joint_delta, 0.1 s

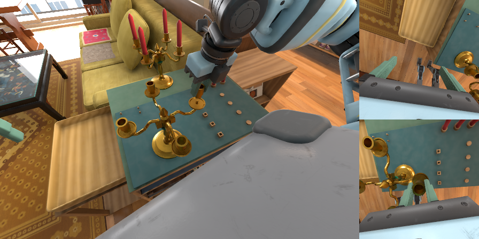R joints 138 62 -88 131 95 -91 69, 425 -249 263, 22 4 -98, 1 -100 -4, 28. L joints 130 47 -75 108 -77 108 -116, 473 225 305, 0 0 -100, 0 -100 0, 110. Torso joints 338. Base. Head -32 54. Camera 199 -39 528, 50 -31 -81, -53 -85 0

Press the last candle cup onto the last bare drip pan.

R500501500501500500501490 B500500500
